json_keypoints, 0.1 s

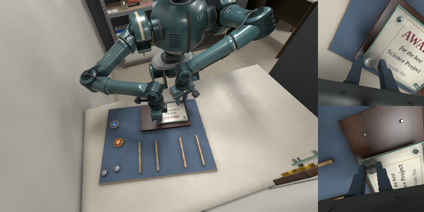R 389 -240 67, 0 0 -100, -96 29 0, 21. L 324 -97 68, 0 0 -100, 16 -99 0, 30. Base. Camera 757 -296 685, -58 10 -81, 28 96 -8
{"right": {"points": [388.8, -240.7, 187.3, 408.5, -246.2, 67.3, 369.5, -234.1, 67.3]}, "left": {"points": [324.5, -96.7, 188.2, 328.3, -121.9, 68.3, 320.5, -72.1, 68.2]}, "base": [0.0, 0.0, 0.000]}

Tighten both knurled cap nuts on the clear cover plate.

{"right": {"points": [388.5, -240.8, 187.5, 398.3, -243.0, 67.5, 379.1, -237.5, 67.5]}, "left": {"points": [325.1, -96.3, 188.3, 340.0, -116.9, 68.3, 310.3, -76.2, 68.2]}, "base": [-0.2, 0.0, 0.000]}
